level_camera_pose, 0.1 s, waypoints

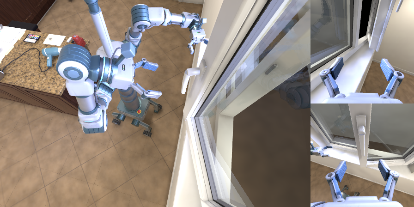R -12 383 241, 86 50 8, 9 1 -100, 85. L 225 635 572, 14 9 -99, -98 -9 -15, 96. Base. Camera 1920, -4 92 40, 100 4 0
R497596310586550508509501400085 L556659393514509401402491485096 B500500500

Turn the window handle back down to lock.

done
